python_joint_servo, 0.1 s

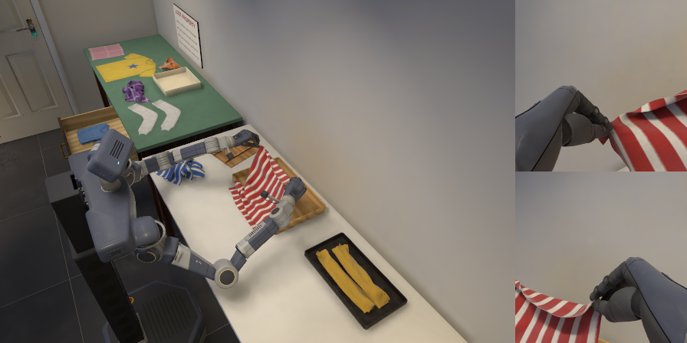R joints 31 62 -40 61 95 -37 -22, 738 -146 1050, 46 72 -52, 72 4 69, 0, tips 14 41 125, 23 49 125, 4 48 126, -13 47 122, -28 49 110. L joints 31 68 -58 81 11 -47 44, 737 164 1052, 71 -4 -70, -70 3 -71, 0, tips 14 -43 125, 23 -47 124, 3 -55 127, -13 -47 122, -27 -48 109. Torso joints 483. Base. Camera 8 -1096 2159, 38 65 -66, 87 -50 0
right.servo_j([0.533, 1.081, -0.691, 1.067, 1.661, -0.639, -0.377])
right.gripper.move(0.000)
right.move_thumb(0.014, 0.041, 0.125)
right.move_index(0.023, 0.049, 0.125)
right.move_middle(0.004, 0.048, 0.126)
right.move_ring(-0.013, 0.047, 0.122)
right.move_little(-0.028, 0.049, 0.110)
left.servo_j([0.540, 1.183, -1.008, 1.421, 0.186, -0.818, 0.768])
left.gripper.move(0.000)
left.move_thumb(0.014, -0.043, 0.125)
left.move_index(0.023, -0.047, 0.124)
left.move_middle(0.003, -0.055, 0.127)
left.move_ring(-0.013, -0.047, 0.122)
left.move_little(-0.027, -0.048, 0.109)
torso.move(0.483)
base.move(0.000, 0.000, 0.000)

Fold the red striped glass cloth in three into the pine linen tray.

right.servo_j([0.524, 1.088, -0.688, 1.047, 1.664, -0.642, -0.391])
right.move_thumb(0.016, 0.060, 0.117)
right.move_index(0.020, 0.040, 0.121)
right.move_middle(0.004, 0.042, 0.123)
left.servo_j([0.534, 1.177, -1.008, 1.408, 0.176, -0.804, 0.770])
left.move_thumb(0.017, -0.065, 0.118)
left.move_index(0.020, -0.037, 0.121)
left.move_middle(0.004, -0.045, 0.122)
